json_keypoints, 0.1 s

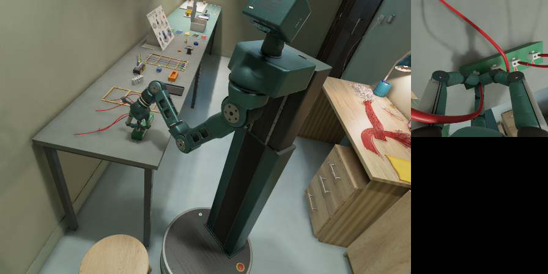R 211 -474 857, -3 -24 -97, -100 2 3, 1, tips 0 -9 135, 7 4 135, -9 5 135. Base. Camera 619 427 1620, -54 -56 -62, -79 58 16
{"arm": {"points": [215.0, -445.3, 973.1, 222.2, -474.4, 856.4, 200.8, -474.0, 857.0], "thumb": [0.0, -8.7, 135.1], "index": [6.6, 3.8, 135.2], "middle": [-9.2, 5.3, 135.5]}, "base": [0.0, 0.0, 0.000]}

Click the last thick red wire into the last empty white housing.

{"arm": {"points": [215.5, -446.0, 960.2, 227.2, -474.4, 843.1, 195.6, -473.8, 844.1], "thumb": [0.0, 9.3, 120.5], "index": [-15.2, -9.1, 112.5], "middle": [14.0, -8.8, 111.1]}, "base": [-0.2, 0.0, 0.000]}
